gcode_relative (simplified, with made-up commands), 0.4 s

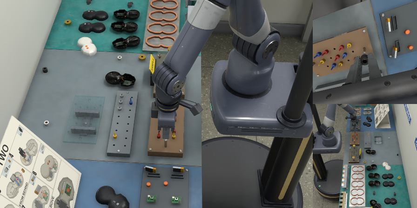R 318 221 899, 1 1 -100, 2 100 1, 16. Base. Camera 313 1020 1902, 3 -67 -74, -100 -5 0

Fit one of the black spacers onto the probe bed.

G91 G1 X-0.2 Y-1.3 Z-3.8 A0.0 B0.0 C0.0 S0.3
